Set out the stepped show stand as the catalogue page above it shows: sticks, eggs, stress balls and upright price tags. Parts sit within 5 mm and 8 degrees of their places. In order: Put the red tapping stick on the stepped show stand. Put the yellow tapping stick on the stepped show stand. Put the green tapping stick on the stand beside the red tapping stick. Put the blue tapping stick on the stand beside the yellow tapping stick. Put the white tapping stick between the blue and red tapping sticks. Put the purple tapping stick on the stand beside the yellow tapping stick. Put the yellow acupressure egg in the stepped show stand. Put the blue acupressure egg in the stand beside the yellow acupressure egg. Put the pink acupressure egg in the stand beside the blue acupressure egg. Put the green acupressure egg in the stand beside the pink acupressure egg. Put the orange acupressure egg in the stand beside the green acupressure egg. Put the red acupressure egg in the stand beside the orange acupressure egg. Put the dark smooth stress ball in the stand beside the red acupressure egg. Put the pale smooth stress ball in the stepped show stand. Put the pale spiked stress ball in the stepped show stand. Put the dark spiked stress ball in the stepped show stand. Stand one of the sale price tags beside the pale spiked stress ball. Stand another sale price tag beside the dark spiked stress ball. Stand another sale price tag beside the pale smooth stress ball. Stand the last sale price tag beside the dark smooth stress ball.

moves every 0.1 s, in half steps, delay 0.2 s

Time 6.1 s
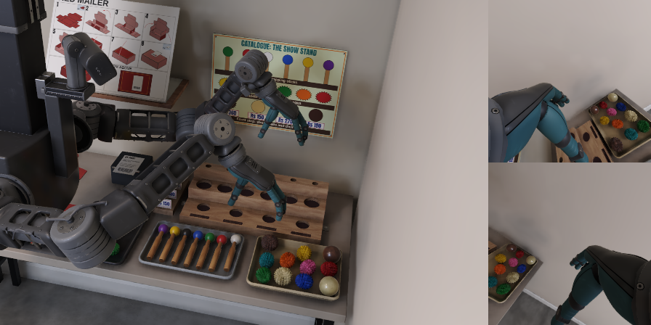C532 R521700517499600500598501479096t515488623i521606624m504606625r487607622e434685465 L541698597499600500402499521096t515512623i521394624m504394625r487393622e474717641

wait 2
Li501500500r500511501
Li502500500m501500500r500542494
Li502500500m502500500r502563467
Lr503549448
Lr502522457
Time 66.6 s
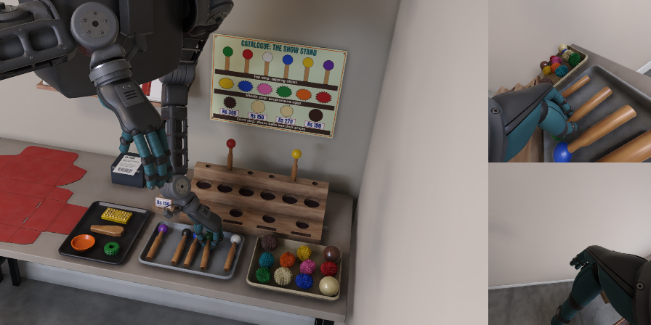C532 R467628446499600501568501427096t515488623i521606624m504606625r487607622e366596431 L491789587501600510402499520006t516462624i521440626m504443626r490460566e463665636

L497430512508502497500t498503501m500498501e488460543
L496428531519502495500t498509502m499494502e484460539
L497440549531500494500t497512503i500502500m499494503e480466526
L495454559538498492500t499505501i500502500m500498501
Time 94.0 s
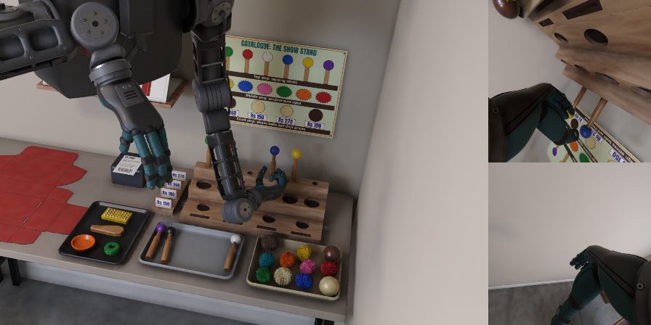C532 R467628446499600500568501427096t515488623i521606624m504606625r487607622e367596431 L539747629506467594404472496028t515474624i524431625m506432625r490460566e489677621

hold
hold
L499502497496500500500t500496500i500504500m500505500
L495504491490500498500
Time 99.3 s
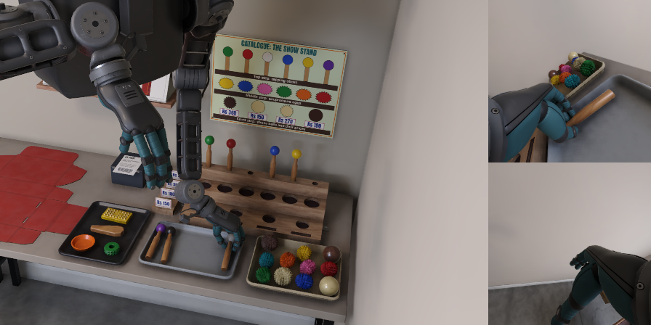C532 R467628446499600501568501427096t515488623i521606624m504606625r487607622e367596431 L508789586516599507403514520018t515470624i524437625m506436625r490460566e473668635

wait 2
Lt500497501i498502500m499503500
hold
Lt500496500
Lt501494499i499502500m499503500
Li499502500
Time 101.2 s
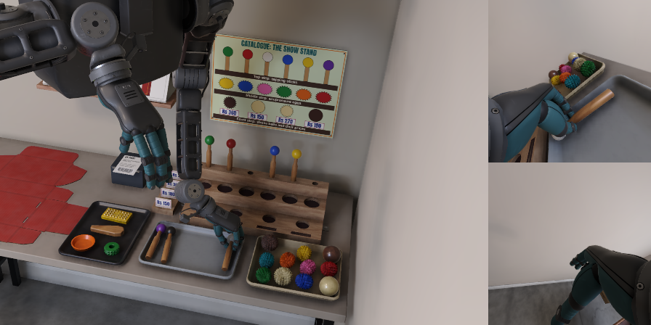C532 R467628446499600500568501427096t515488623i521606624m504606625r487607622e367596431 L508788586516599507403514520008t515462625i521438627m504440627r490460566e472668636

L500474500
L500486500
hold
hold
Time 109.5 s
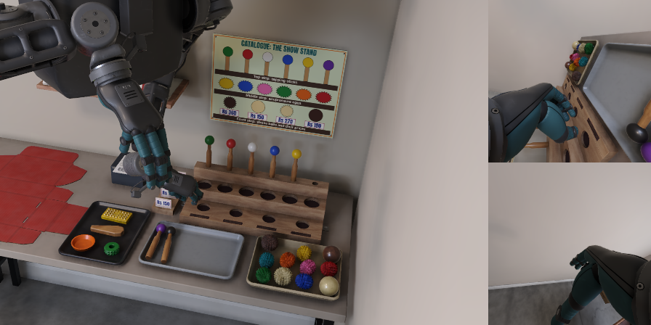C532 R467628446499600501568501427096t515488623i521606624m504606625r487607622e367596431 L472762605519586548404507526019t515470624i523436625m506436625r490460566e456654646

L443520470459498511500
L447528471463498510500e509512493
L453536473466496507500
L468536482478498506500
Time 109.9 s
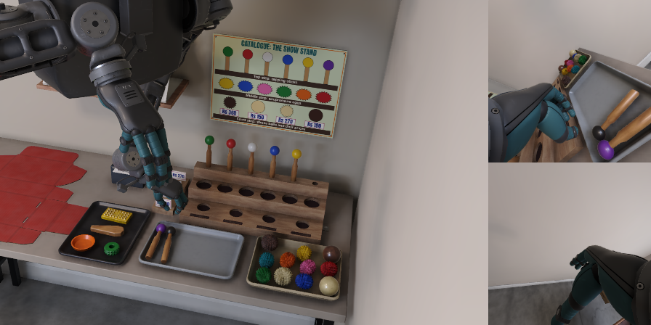C532 R467628446499600501568501427096t515488623i521606624m504606625r487607622e367596431 L461766598513596525403507522019t515470624i523436625m506436625r490460566e456653646

L484532491488498503500
L497520497
hold
hold
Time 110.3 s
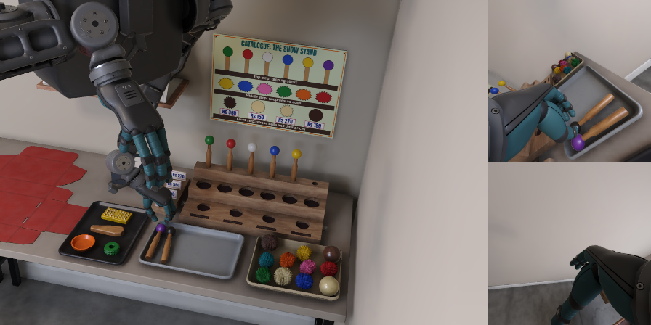C532 R467628446499600501568501427096t515488623i521606624m504606625r487607622e367596431 L454773594509599509402507519019t515470624i523436625m506436625r490460566e457657643

hold
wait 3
L496510500e505508493
L493520501e511518485
L490538502500502500500e514530471
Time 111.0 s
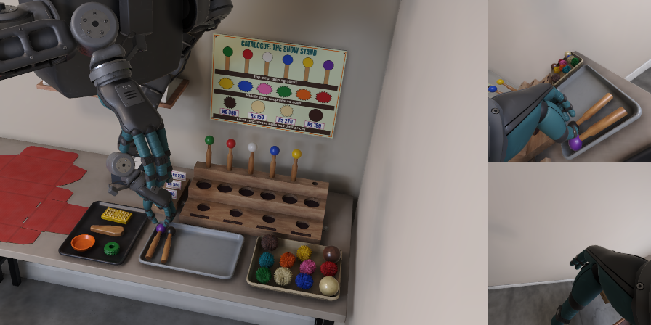C532 R467628446499600501568501427096t515488623i521606624m504606625r487607622e366596431 L454774594508599509402507519019t515470624i523436625m506436625r490460566e456658642

L490548502e507534462
L495548502e503530462
L500534500
L506520500
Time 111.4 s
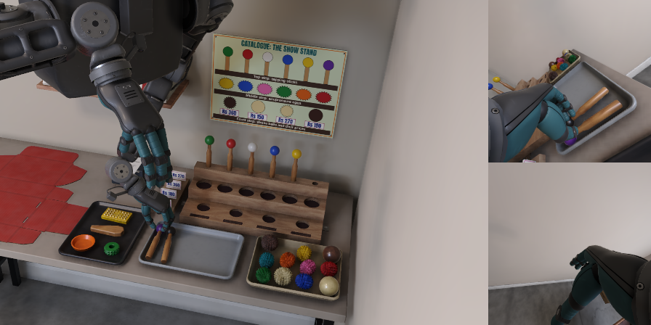C532 R467628446499600500568501427096t515488623i521606624m504606625r487607622e367596431 L452782594509599508402507520019t515470624i523436625m506436625r490460566e459664635

L512512498
L509510499
L507512499
L504512500
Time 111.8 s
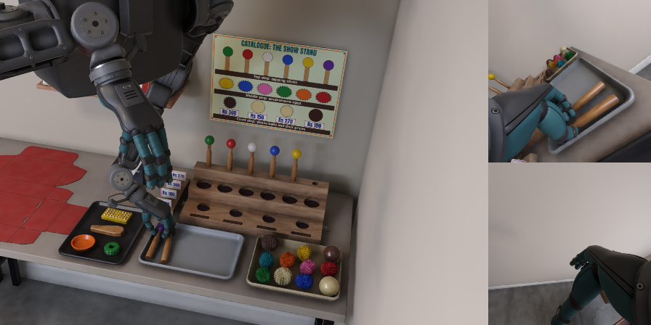C532 R467628446499600500568501427096t515488623i521606624m504606625r487607622e367596431 L454786594509599508402507520019t515470624i523436625m506436625r490460566e459666633

L505508498
hold
L500502500
hold
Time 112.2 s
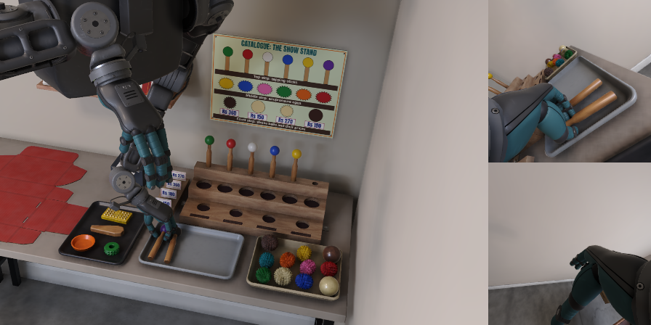C532 R467628446499600500568501427096t515488623i521606624m504606625r487607622e366596431 L455788594509599508402507520018t515470624i523436625m506436625r490460566e459667631

L500500500
hold
hold
hold
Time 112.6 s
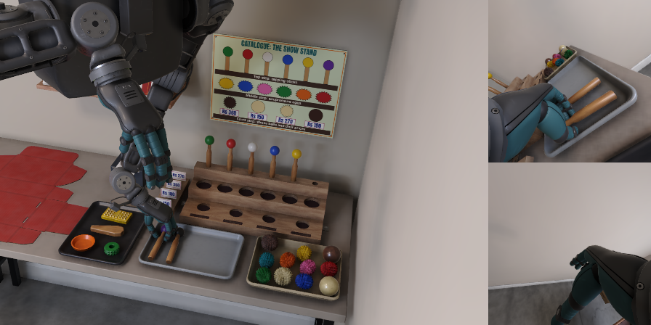C532 R467628446499600500568501427096t515488623i521606624m504606625r487607622e366596431 L455788594509599508402507520018t515470624i523436625m506436625r490460566e459667631

Lt500497501i498502500m499503500
hold
Lt500496500i499502500
Lt500494499i500502500m499503500
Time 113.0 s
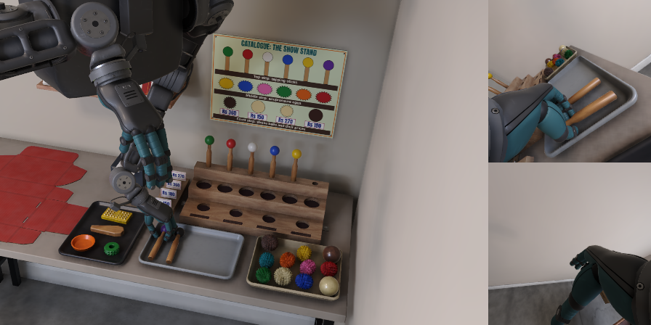C532 R467628446499600501568501427096t515488623i521606624m504606625r487607622e366596431 L455788594509599508402507520015t515468625i522437625m505438625r490460566e459667631

Li500502500
Lt500496500i500502500m499503500
Lt500494499i500502500
Lt500493499m499503500
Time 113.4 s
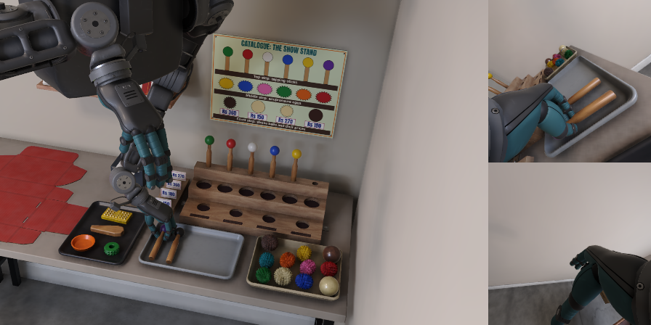C532 R467628446499600501568501427096t515488623i521606624m504606625r487607622e366596431 L455788594509599508402507520010t515464625i522439625m504440626r490460566e459667631

Lt500491498i499502500
hold
Lt499494498
Lt499497499
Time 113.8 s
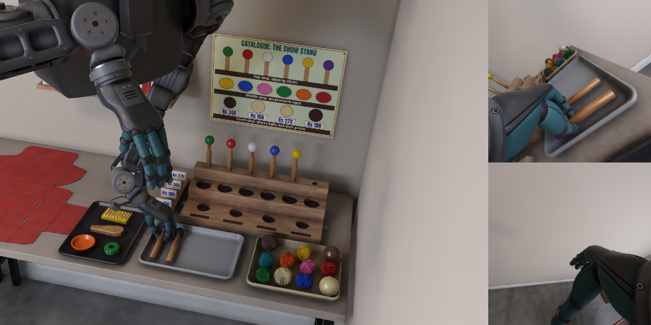C532 R467628446499600500568501427096t515488623i521606624m504606625r487607622e366596431 L455788594509599508402507520008t515462625i521438626m503440627r490460566e459667631

hold
L500494500
L500482500
L498472499
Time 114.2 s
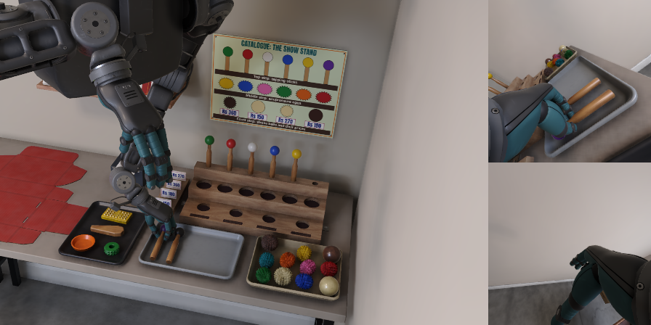C532 R467628446499600500568501427096t515488623i521606624m504606625r487607622e366596431 L455788594509599508402507520009t514463625i521439626m503440627r490460566e459667632

L500468500
L500474500
L500486500
hold
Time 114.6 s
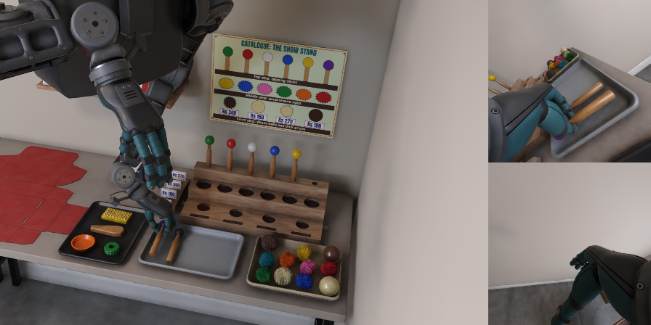C532 R467628446499600501568501427096t515488623i521606624m504606625r487607622e366596431 L455782594508599509402507520009t514463625i521439626m503440627r490460566e459663636

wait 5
L501500498
hold
hold
hold
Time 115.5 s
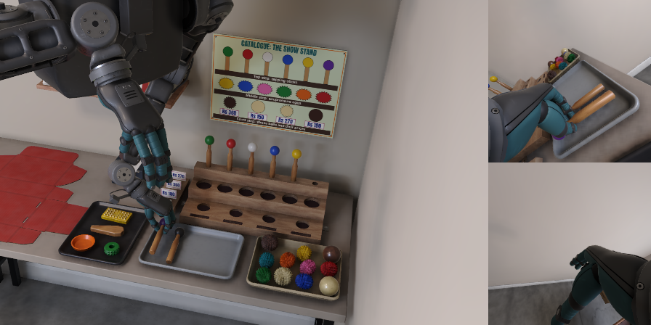C532 R467628446499600501568501427096t515488623i521606624m504606625r487607622e366596431 L454782594509599509402507520009t514463625i521439626m503440627r490460566e459663637

L502486501
L507472503503500499500
L531460513512498498500
L557454520520498498500e520474541
L584456527529496499500e529476540
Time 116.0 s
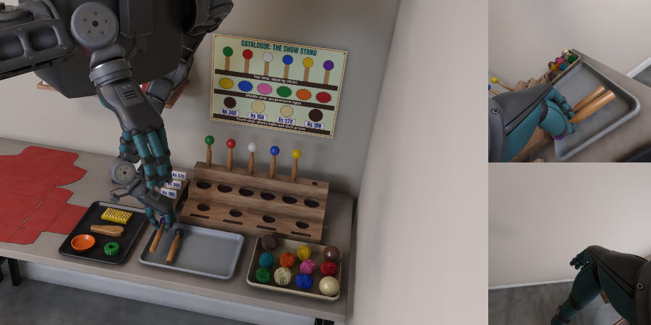C532 R467628446499600501568501427096t515488623i521606624m504606625r487607622e366596431 L456778594509599510402507520009t514463625i521439626m503440627r490460566e460660641

L599460533533496499500
L604466536536496498500
L604466537536496496500
L604466536536496496500
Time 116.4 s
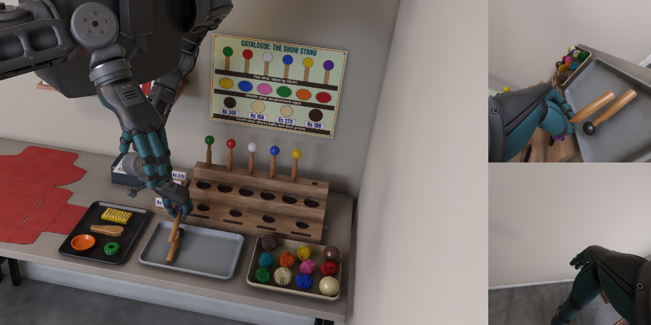C532 R467628446499600501568501427096t515488623i521606624m504606625r487607622e366596431 L473769601509595530402504518009t514463625i521439626m503440627r490460566e465656648

L604466536536496498500
L604468536538498499500e539504506
L604468537538498499500e540508502
L604468536536496496500e539512499
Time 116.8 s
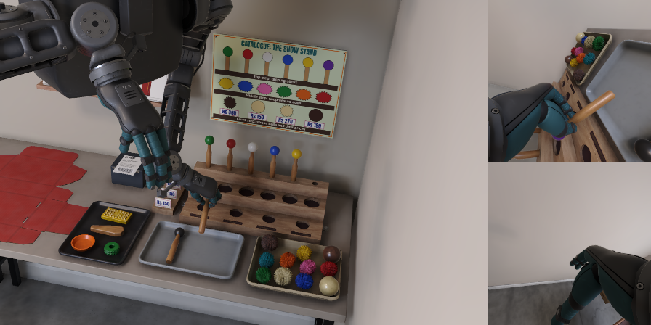C532 R467628446499600501568501427096t515488623i521606624m504606625r487607622e366596431 L494762609509584553401501516009t514463625i521439626m503440627r490460566e471655650

L604468537536496496500
L604468537536496496500
L605468538538496499500
L605468538538496499500
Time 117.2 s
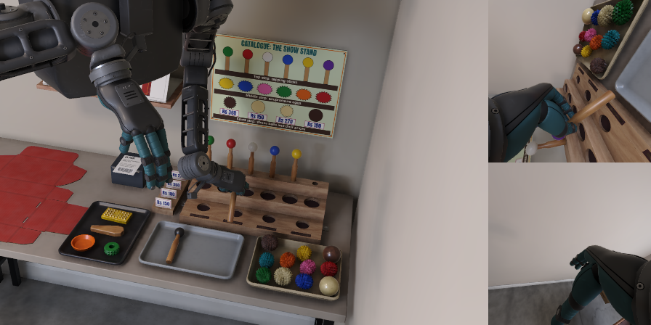C532 R467628446499600500568501427096t515488623i521606624m504606625r487607622e367596431 L515755617509568573401499514009t514463625i521439626m503440627r490460566e479658650

L606468536536496498500
L605468538536496496500
L605470538536496496500e536518476
L605470540536496498500e535518474
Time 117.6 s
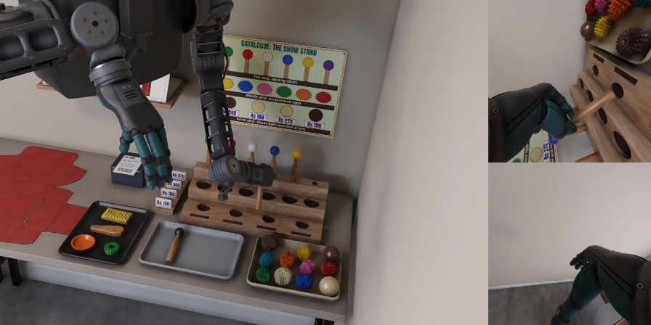C532 R467628446499600500568501427096t515488623i521606624m504606625r487607622e367596431 L536748626508547588401497510009t514463625i521439626m503440627r490460566e488661647

L603470539536496498500
L605470540538498499500
L605470538536498498500
L597478537534498497500
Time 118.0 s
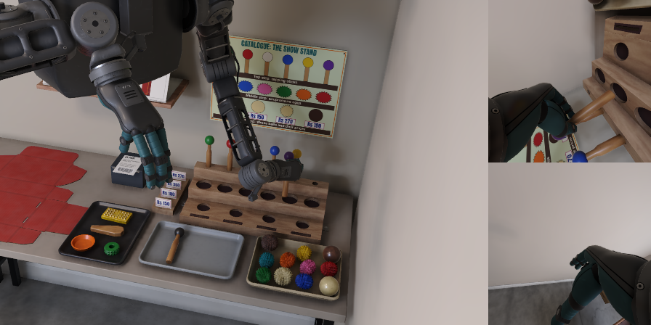C532 R467628446499600500568501427096t515488623i521606624m504606625r487607622e366596431 L555742633506526596400497507009t514463625i521439626m503440627r490460566e494663643

L586490532529496497500
L558506522520498498500
L532518511511500500500
L509518504
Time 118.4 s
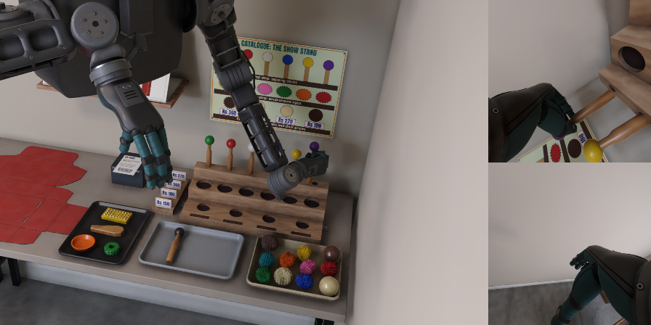C532 R467628446499600500568501427096t515488623i521606624m504606625r487607622e366596431 L574737641504502600400498504009t514463625i521439626m503440627r490460566e505666635

L502508501
hold
hold
hold
